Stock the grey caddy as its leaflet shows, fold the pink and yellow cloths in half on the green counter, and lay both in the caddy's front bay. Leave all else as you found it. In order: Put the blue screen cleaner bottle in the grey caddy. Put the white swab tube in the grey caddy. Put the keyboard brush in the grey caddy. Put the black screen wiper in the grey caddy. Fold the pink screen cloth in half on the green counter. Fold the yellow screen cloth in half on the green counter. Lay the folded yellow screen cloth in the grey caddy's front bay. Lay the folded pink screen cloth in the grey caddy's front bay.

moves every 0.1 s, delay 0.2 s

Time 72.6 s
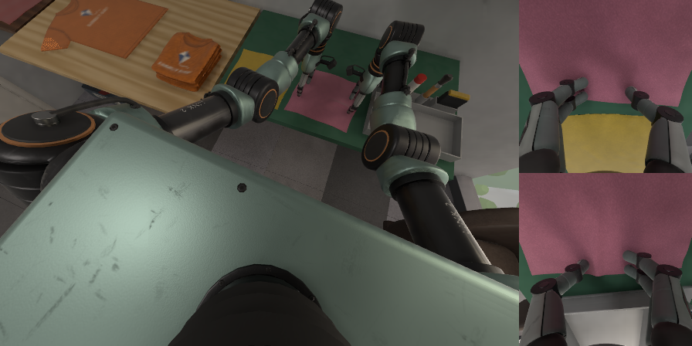C572 R588635363501600501542499591046t500469646i512531647m488534647e568578285 L542635385500600501458501409051t500537646i512469647m488467647e494578320

Rt500506500i500495500m500495500 Lt500494500i500506500m500505500
Rt500506500i500494500m500495500 Lt500494500i500506500m500506500
Rt500506500i500494500m500495500 Lt500494500i500506500m500506500
Rt500506500i500494500m500494500 Lt500499499i500506499m500506499
Rt500506500i500494500m500494500 Li500506500m500506500
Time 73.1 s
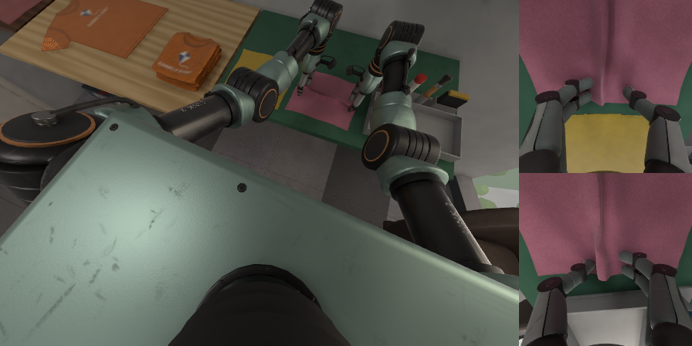C572 R588635363501600501542499591034t500477646i512526647m488530647e568578285 L542635385500600501458501409042t500533646i512475647m488473647e494578320

Rt500506500i500494500m500494500 Li500506500m500505500
Rt500506499i500493499m500494499 Li500506500m500505500
R499500498500500500500t500506499i500493499m500494499 Li500506500m500505500
R499500497t500506500i500492499m500494500 Li500507499m500505500
Rt500505500 Li500507499m500505500
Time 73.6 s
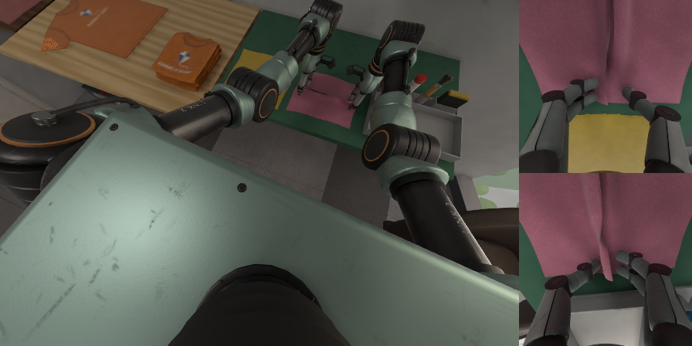C572 R588635364501600501542499591020t500485646i512522648m488523647e568578285 L542635385500600501458501409035t500533645i512481647m488480647e494578320

Rt500505500i500493499m500496500 Li500502499m500505500
Rt500506500i500494500m500495500 Lm500506500
Ri500495500m500494500
Rt500506500i500495500 Lm500506499
Rt500505499i500494499m500494499 L498501497t500495499i500504499m500505498
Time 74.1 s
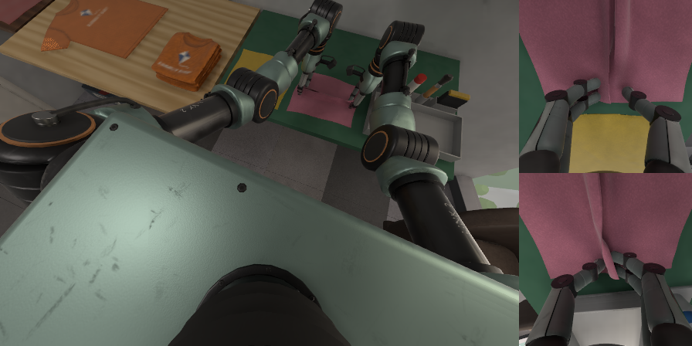C572 R588635363501600501542499591004t500493646i512513647m488517647e568579285 L542635385500600501458501409030t500532645i512485647m488486647e494578320

Ri500494499m500493499 Lt500485497i500511496m500512495
Rt500502499i500494499m500493499 Lt500476492i500518492m500518491
Ri500494499m500498499 Lt500476491i500518492m500519491
Ri500494499 Lt500483493i500515494m500514494
Ri500493499 Lt500487495m500511496
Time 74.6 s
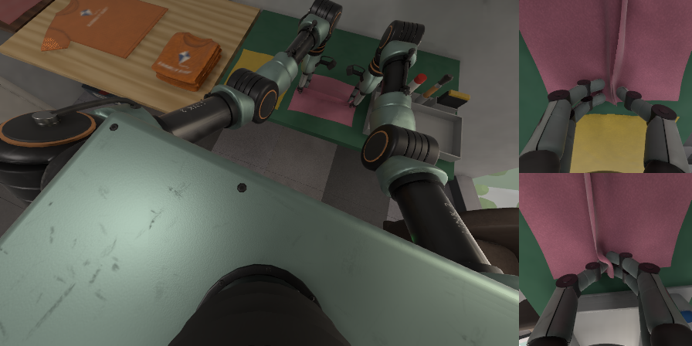C572 R588635363501600501542499591000t500495647i512508647m488514648e568578285 L542635384500600501458501409000t500516641i512497642m488499642e494579319

Rt500506497i500495498m500496499 Lm500512495
Rt500516492i500488494m500489496 Lt500486495i500510496m500512495
Rt500524486i500481490m500482492 Lt500485494i500511496m500513494
Rt500526483i500478488m500480491
Ri500478489 Lt500484493i500511495m500514493
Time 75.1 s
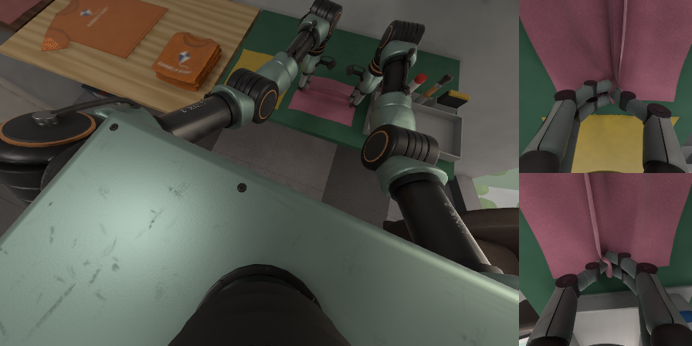C572 R588635363501600501542499591000t500496646i512508648m488512647e568578285 L542635384500600501458501409000t500515642i512500642m488501643e494578319

Rt500525484 Li500512494m500514493
Rm500483492 Lt500483492
Lm500515493
Lt500482492
hold
Li500511494
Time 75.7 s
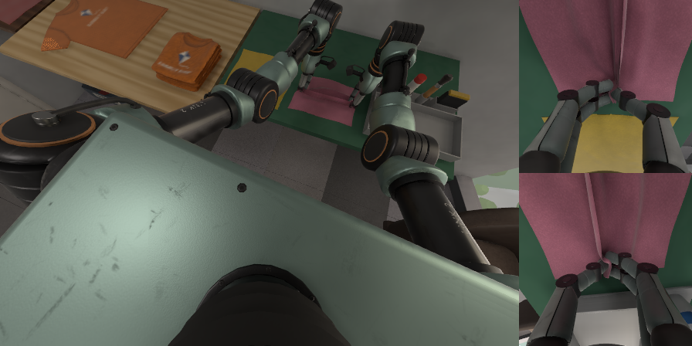C572 R587635363500600501542499591000t500497646i512508647m488510646e568578285 L542635384500600501458501409000t500516643i512503643m488502644e494578319

Li500512494
Lt500481491
Lm500515491
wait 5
R501491500 L500491500
R501482502 L501482502
R502475505 L503475504
R502475507501500499500 L504475506
R504476509502500499500 L504476508502500499500
R505478510503500499500 L504478510503500498500
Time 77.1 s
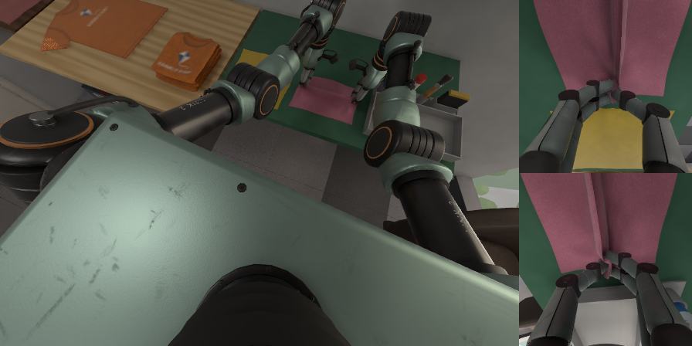C572 R588629365500600501542499591000t500497645i512508647m488510646e568575286 L542630386500600501458501409000t500516643i512503643m488502644e495575321

R504486505 L502487506
hold
L499499498501500500500
R499499498
hold
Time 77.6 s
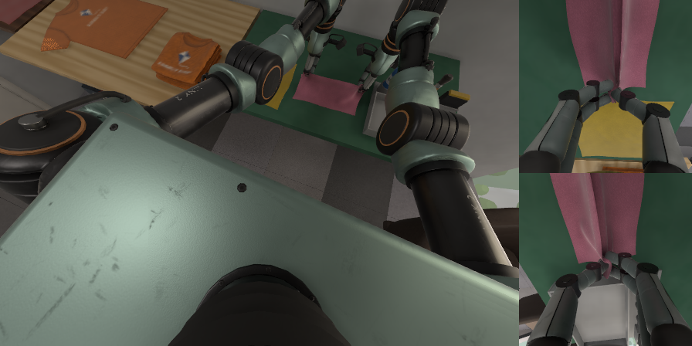C572 R590621369502600504542496591000t500497645i512508647m488510646e570568289 L544622390501600503458504409000t500516643i512503643m488502644e496568323

hold
hold
hold
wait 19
R502490502503500500500 L501489503501500498500
R504479508505500500500 L504479509502500496500
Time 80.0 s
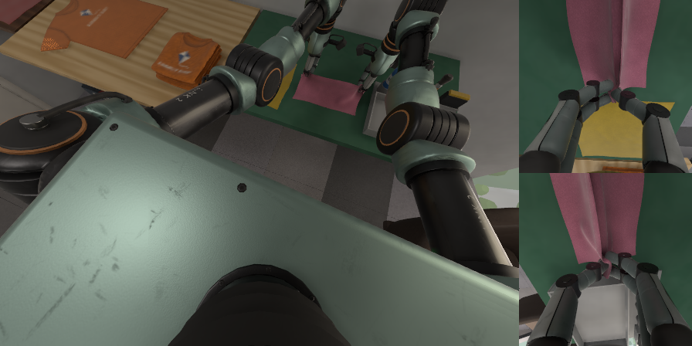C572 R590622369502600504542496591000t500497645i512508647m488510646e570567289 L545622390501600504458504409000t500516643i512503643m488502644e496568323

R507467514509500499500 L506467515506500494500
R509461519512499497500 L508462519510500493500
R512465524515499497500 L511464525513500492500
R514471528516499498500 L513471529514501492500
R514481526515499498500 L512481527512501492500
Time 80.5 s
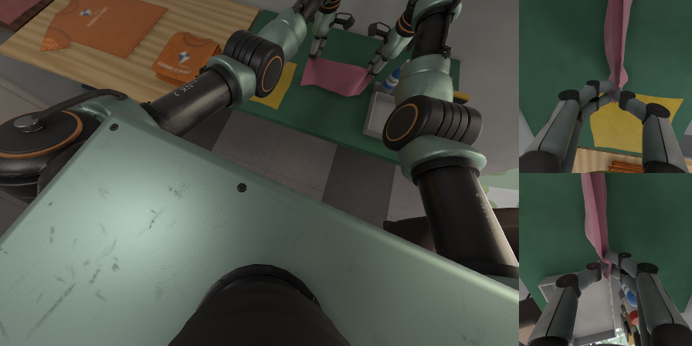C572 R594607378504598520541480589000t500497645i512508647m488509646e572563290 L549607399511598517459520411000t500516643i512503643m488502644e496562326

R512488522513499497500 L510489522511501492500
R508499515510499497500 L507499515509500494500
R505505510508500498500 L504506509507500496500
R500511501503500499500 L500510501
R497512494500500500500 L497513494499500500500
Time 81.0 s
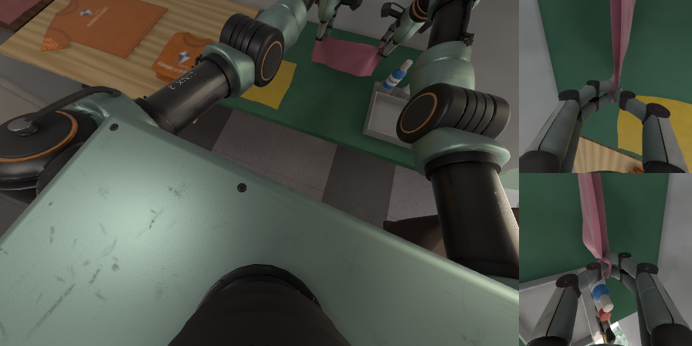C572 R600603390507592540539461584000t500497645i512508647m488509646e574560290 L554603411522592533462539416000t500516643i512503643m488502644e495559327

R493514486497500500500 L493514487497500503500
R491517481496501500500 L490516481497499504500
R489519477495502498500 L489519476499499504500
R488520474496502497500 L489520474500499504500
R487522473 L488522473500499504500
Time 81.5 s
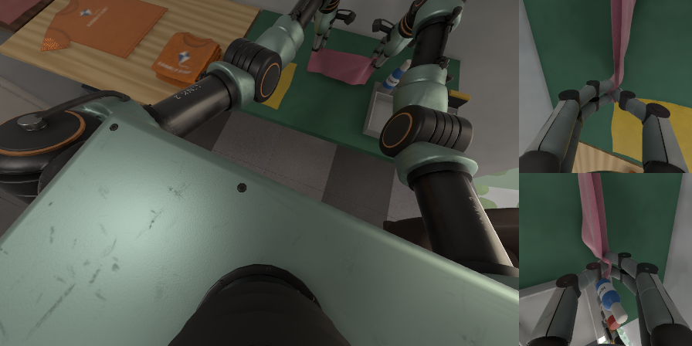C572 R597611384509593536539464585000t500497645i512508647m488509646e571572287 L551612405518593531461536415000t500516643i512503643m488502644e495571322

R488523474498500499500 L488522474
R489523475498500501500 L488523474497500500500
R489522477498499503500 L488522476495501497500
R489522477497499505500 L488522477493502496500
R490518479498499506500 L489518480493502496500
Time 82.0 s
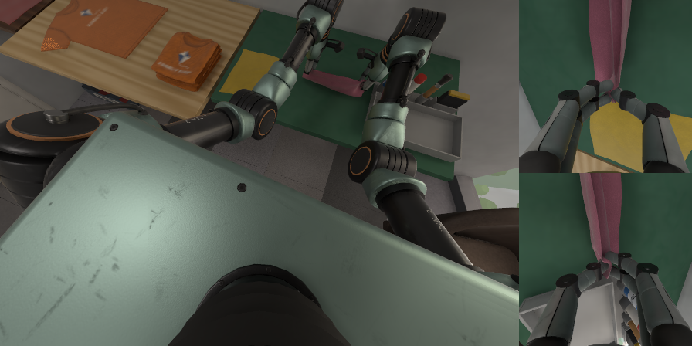C572 R591623371509594532540467586000t500497645i512508647m488509646e563590279 L546623392517595528461532414000t500516643i512503643m488502644e493590312

R491516480498498507500 L490516481494502497500
R493513482499498506500i500479489 L491513483495502497500m500515492
R496507488499499504500t500515490i500486493m500489495 L495507489496501498500t500486494i500504497m500507495
Rt500497497i500500498m500501499 Lt500496500i500490502m500491501
Rt500485500i500510500m500508501 L499499499t500504502i500480503m500480502
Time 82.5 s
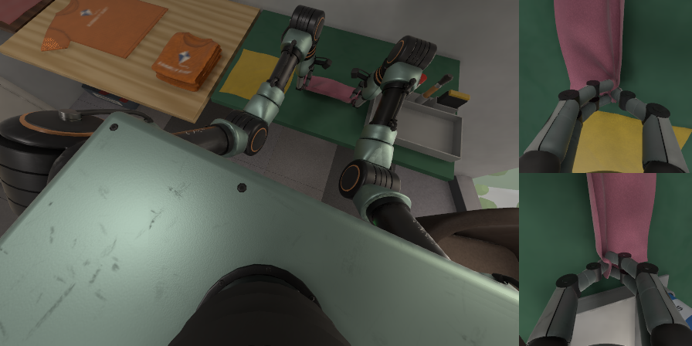C572 R587631362499596530540473588000t500497645i512507647m488510646e562598273 L541631383523596518460526412000t500516643i512503643m488502645e489598307

Rt500483500i500513500m500510501 Lt500506502i500479503m500479502
Rt500485502i500512501m500510502 Lt500507502i500484502
Rt500493501i500506501m500505501 Lt500503501i500493501m500493501
Rt500499500i500502500
R499498499t500496500i500504500m500504500 L500497499t500505500i500496500m500496500
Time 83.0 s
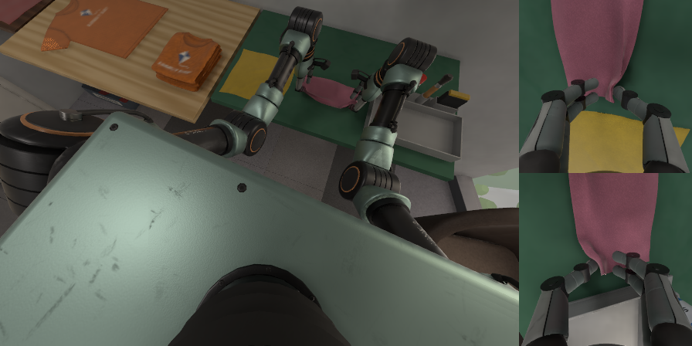C572 R587631362498596529540474588023t500479646i512520647m488519647e562598273 L541631383523596517460525412023t500520645i512480647m488480647e489598307

R499491498499500499500t500488500i500512500m500512500 L499491498499500501500t500513500i500487500m500488500
R498483496497501499500t500480500i500520500m500520500 L498483496498500501500t500521500i500480500m500480500
R497479495496501499500t500483500i500518500m500518500 L498479495498500501500i500482500m500482500
R497481495 L498481495498500501500i500489500
R498487497498500500500 L499487497
Rt500498500
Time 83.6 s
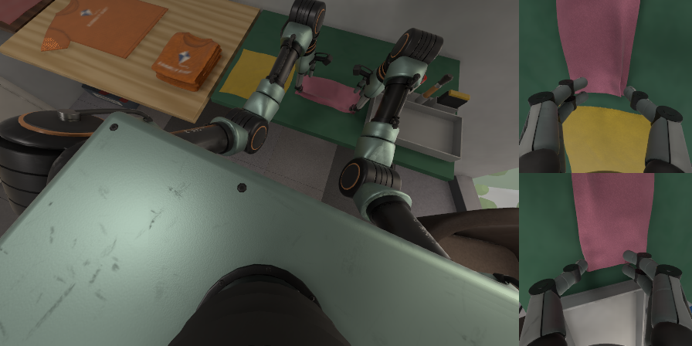C572 R586625361500597525541477588060t500461646i512538647m488538647e562595275 L541625382522596515459523411061t500540646i512462647m488462647e490596309

L500499498499500500500
hold
L499499499
hold
hold
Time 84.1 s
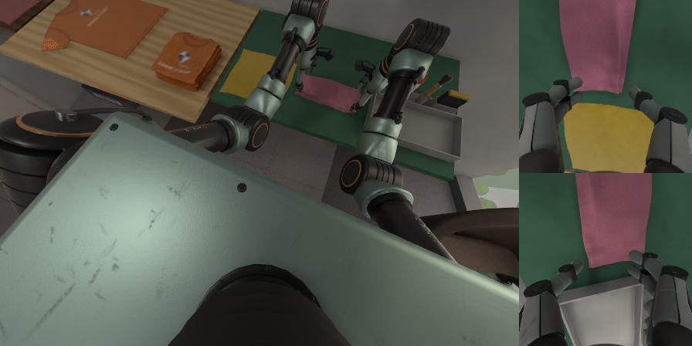C572 R586623360499597524541478589065t500458646i512541647m488541647e562595276 L541623381521597514459521411065t500542645i512459647m488459647e490595309

hold
R500499500 L500499500
hold
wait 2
R501499501493500499500 L502492501498500503500
R503500504486501499500 L504486503496500506500
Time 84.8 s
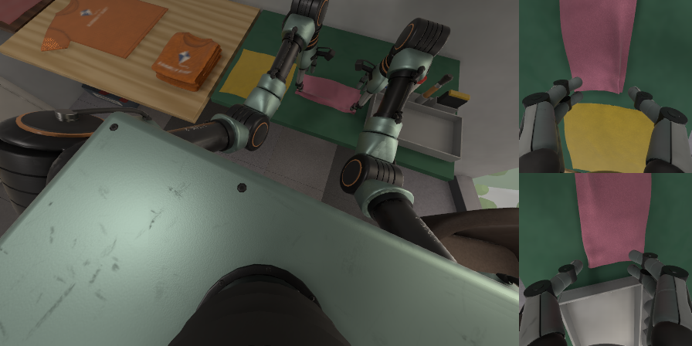C572 R586623361499597524541478589065t500458646i512541647m488541647e562594276 L541623382521597514459521411065t500542645i512459647m488459647e490595310

R503499506483501500500 L506482504495500507500
R504501505484501500500 L505485503495500507500
R502499501491501500500 L503489501
L501493499
hold
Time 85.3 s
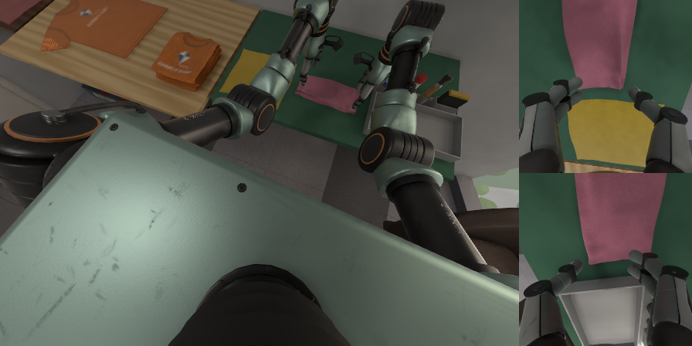C572 R588624363501600501542499591065t500458646i512541647m488541647e568577285 L543617383511599507458511410065t500542645i512459647m488459647e494583316

R499499498500500500500
hold
hold
R500499499
B500506501
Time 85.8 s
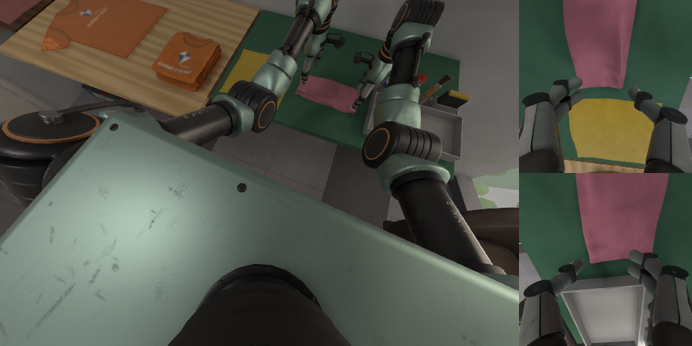C572 R588624362500600500542500591065t500458646i512541647m488541647e568577286 L543617383511599507458511410065t500542645i512459647m488459647e494583316

B500518503
L498499500500500500500 B499532506
L495500501 B499545508
B499554510
B499563511
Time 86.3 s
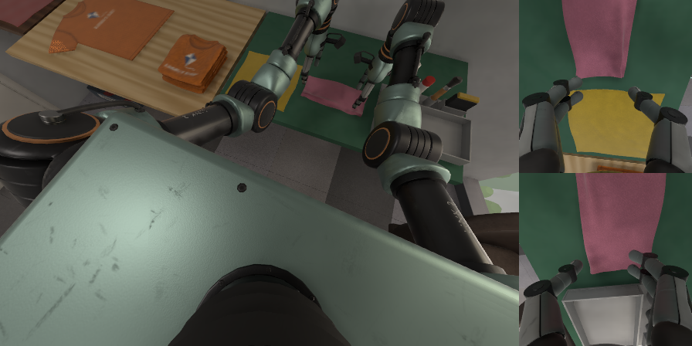C572 R587624363500600500542500591065t500458646i512541647m488541647e567577286 L542617384511599507458511410065t500542645i512459647m488459647e493583317

B498565511
B498564511
B498562511
B498556510
B499547508
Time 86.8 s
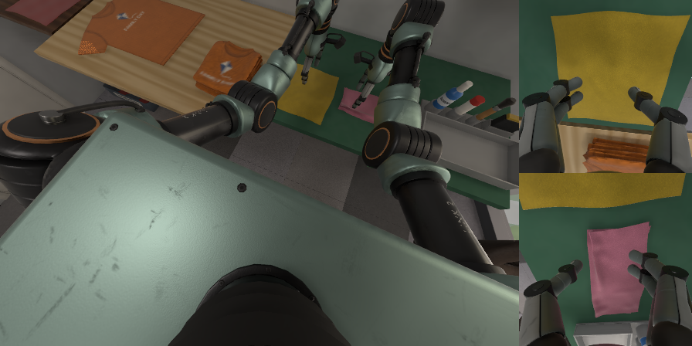C572 R588624362500600500542500591065t500458646i512541647m488541647e568577286 L543617383511599507458511410065t500542645i512459647m488459647e494583316

B499535506
B500521504
hold
hold
hold
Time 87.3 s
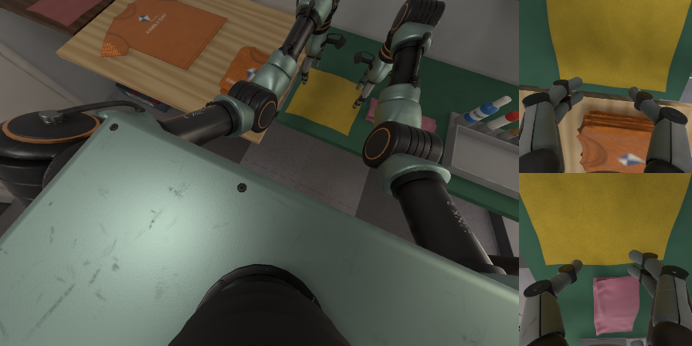C572 R589623362501600500542500591065t500458646i512541647m488541647e569577285 L544617383512599506458511410065t500542645i512459647m488459647e496583316

hold
hold
hold
hold
hold
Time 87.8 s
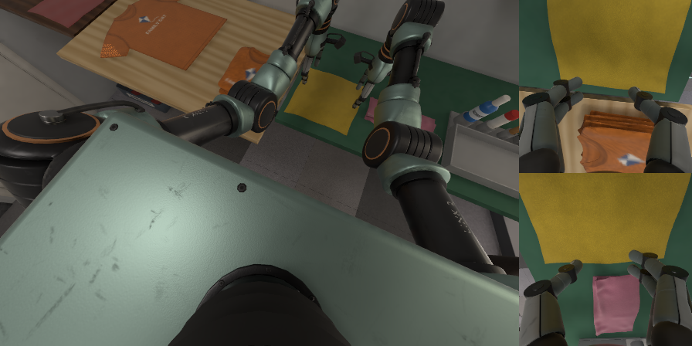C572 R588624362500600500542500591065t500458646i512541647m488541647e568577286 L543617383511599507458511410065t500542645i512459647m488459647e494583316

R501505497 L500511498499500503500
R501511496 L500523498497500505500
R501516496 L500532499496500507500
R502516496501500500500 L499531499497499507500
R501514497 L499524498498500505500
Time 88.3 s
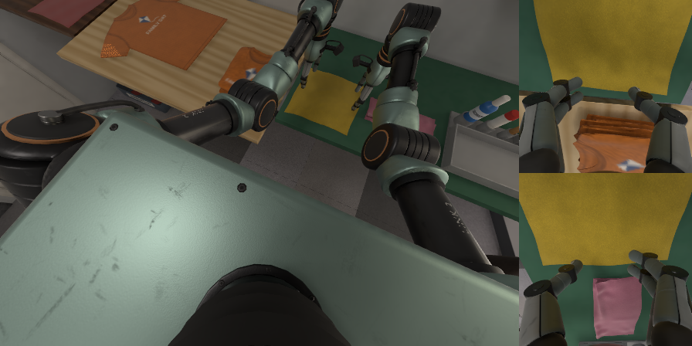C572 R588628362500600500542500591065t500458646i512541647m488541647e568579285 L543625383505600503457505410065t500542645i512459647m488459647e495581317

R500512497 L500516498
R499510498 L500511499
R499510498 L499510499
L498506498
R500501499 L499501499
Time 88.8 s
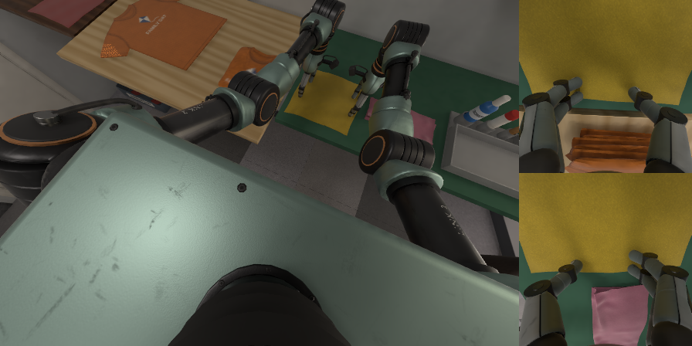C572 R589635361500600501542499591065t500458646i512541647m488541647e568581284 L543635383500600501457501410065t500542645i512459647m488459647e495580318

hold
Rm500501500 L499500499
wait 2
Rt500504500i500496500m500496500 Lt500496500i500504500m500504500
Rt500505500i500495500m500495500 Lt500495500i500505500m500505500
hold
Rt500505500i500495500m500495500 Lt500495500i500505500m500505500
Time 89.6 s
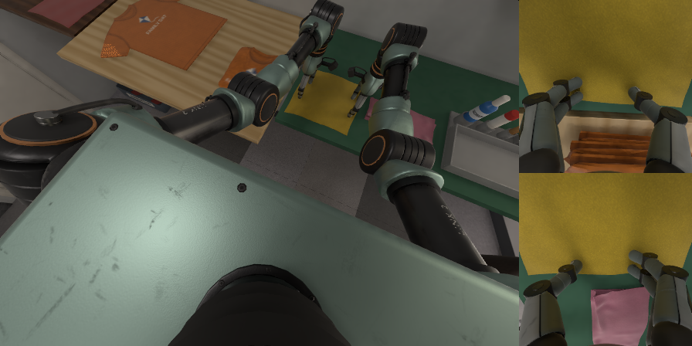C572 R589635362500600501542499591064t500458646i512540647m488540647e568581284 L543635383501600501457501410064t500541645i512460647m488459647e495580318

Rt500505500i500495500m500495500 Lt500495500i500505500m500505500
Rt500505500i500495500m500495500 Lt500495500i500505500m500505500
Rt500505500i500495500m500495500 Lt500495500i500505500m500505500
Rt500505500i500494500m500495500 Lt500495500i500506500m500505500
Rt500506500i500494500m500495500 Lt500495500m500505500
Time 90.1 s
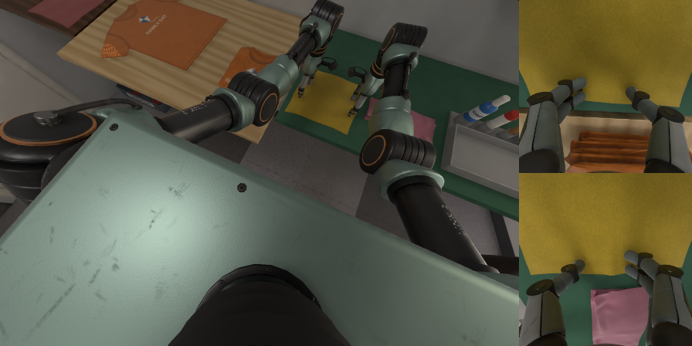C572 R589635362500600501542499591055t500462646i512533647m488536647e568581284 L543635383501600501457501410055t500537646i512466647m488464647e495580319

Ri500494500m500494500 Lt500495500i500506500m500505500
Rt500506500i500494500 Lt500494500i500506500m500506500
Rt500506500i500494500m500494500 Li500506500
Rt500506500i500494500m500494500 Lt500494500i500506500m500506500
Rt500506499i500494499m500494499 Lt500494500i500506500m500506500
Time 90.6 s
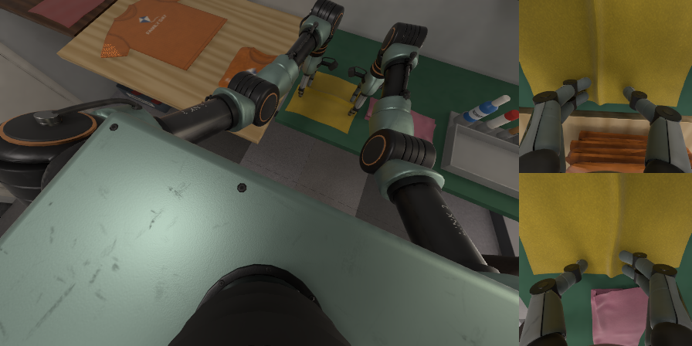C572 R589635362500600501542499591044t500467646i512525647m488531647e568581284 L543635383501600501457501410045t500533646i512474647m488469647e495580319

Rt500507499i500494499m500494499 Lt500494500i500506500m500506500
Ri500494500m500494500 Lt500493499i500506499m500506499
Rt500506500m500495500 Lt500498499i500506499m500506499
Rt500506500i500496500m500495500 Li500506499m500506499
Rt500506500i500495500m500494500 Li500505500m500505500
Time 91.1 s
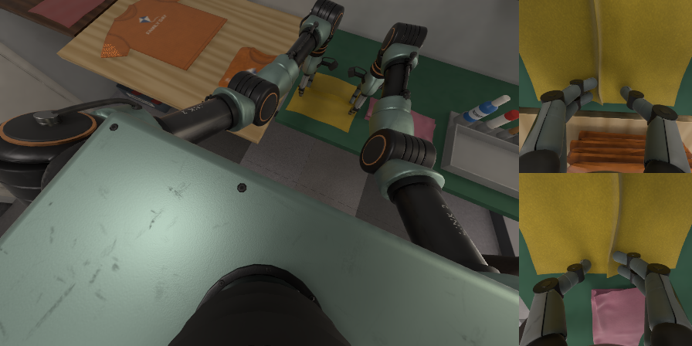C572 R589635362500600501542499591032t500472646i512517647m488524647e568581284 L543635383500600501457501410033t500529646i512482647m488476647e495579319

Rt500501500i500495500 Li500504500m500505500
Rt500501499i500495500m500495500 Li500504500m500504500
Ri500495500m500494500 Li500504500m500505500
Ri500495500m500494500 Li500504500m500505500
Ri500495500m500494500 Li500504500m500505500
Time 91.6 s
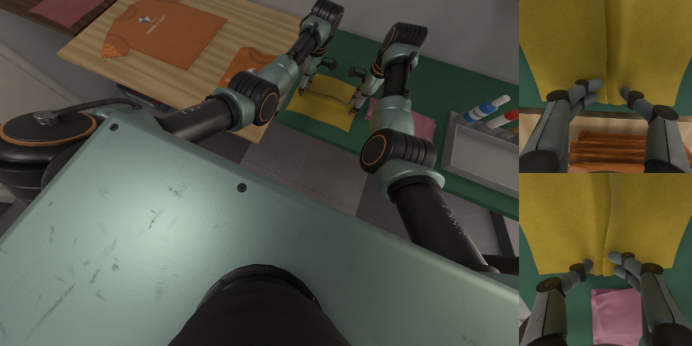C572 R589635362500600501542499591024t500473646i512511647m488518647e568581284 L543635383501600501457501410028t500530646i512488646m488481647e495579319

Ri500494500m500493499 Li500504500m500506500
Ri500494500m500493499 Li500504500m500506499
Ri500494500m500498499 Li500505500m500504499
Rt500510497i500493496m500492496 Lt500501500i500505500m500501499
Rt500520494i500486492m500486494 Li500505500
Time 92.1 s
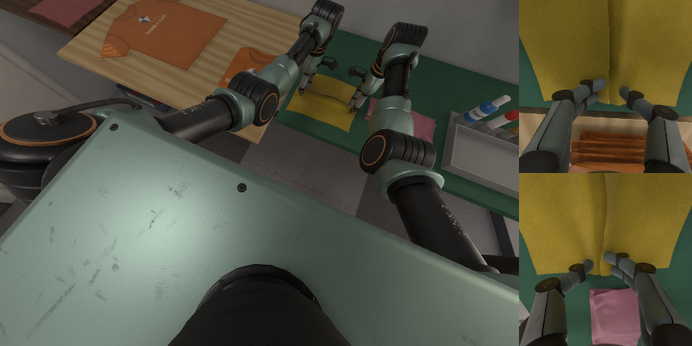C572 R589635362501600501542499591017t500474645i512504647m488512647e568581284 L543635383501600502457502410023t500529645i512494646m488484647e495580318

Rt500526489i500481488m500481491 Lt500495499i500503498m500505498
Rt500520491i500484491m500484493 Lt500485496i500510495m500512496
Rm500488495 Lt500476492i500516491m500518493
Ri500485492 Lt500476491i500517491m500518493
Rt500516493 Lt500483493i500514493m500514494
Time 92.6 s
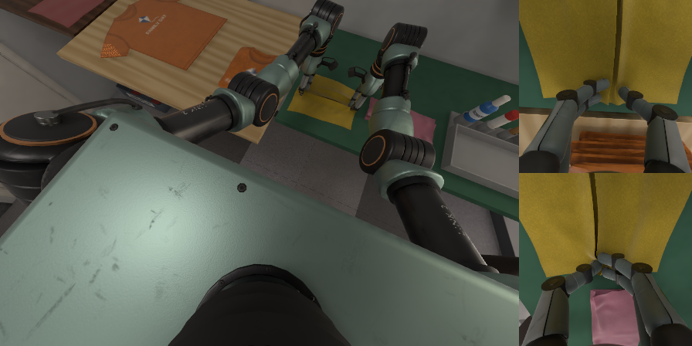C572 R589635362500600501543499591000t500487642i512498644m488501642e568581284 L543635383501600501457501410014t500525644i512499645m488488645e495580318

Ri500485492m500490496 Li500515493m500510496
Lt500484493m500510496
Rt500516492i500484491m500490495
Rt500517492m500489494 Lt500483493
Lt500483492m500510495
Rm500490495
